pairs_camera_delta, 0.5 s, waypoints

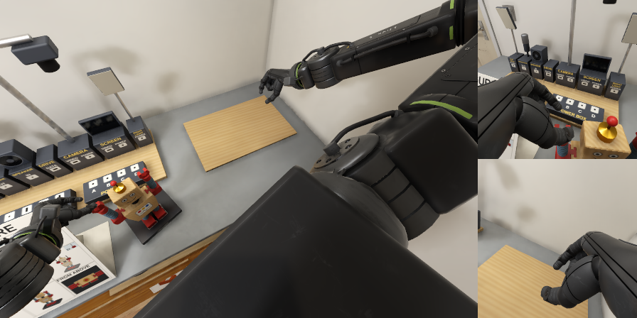R 80 -197 594, -38 50 78, -41 -85 34, 17, tips 12 19 104, 12 60 105, 6 37 62, -8 33 55, -18 33 50. L -350 100 435, 22 -9 97, 94 29 -18, 16, tips 13 -19 104, 13 -60 105, 5 -36 62, -8 -33 56, -18 -33 50. Base. Head -43 57. Camera 1529, 0 -54 -84

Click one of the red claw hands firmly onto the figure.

R: position x=+0 y=+0 z=+0 grip=+1 thumb thumb_x=+0 thumb_y=+0 thumb_z=+0 index index_x=+0 index_y=-1 index_z=+0 middle middle_x=+0 middle_y=+0 middle_z=+0 ring ring_x=+0 ring_y=+0 ring_z=+0 little little_x=+0 little_y=+0 little_z=+0 | L: position x=+0 y=-22 z=-34 grip=+1 thumb thumb_x=+0 thumb_y=+0 thumb_z=+0 index index_x=+0 index_y=+0 index_z=+0 middle middle_x=+0 middle_y=+0 middle_z=+0 ring ring_x=+0 ring_y=-1 ring_z=-1 little little_x=+0 little_y=+0 little_z=+0
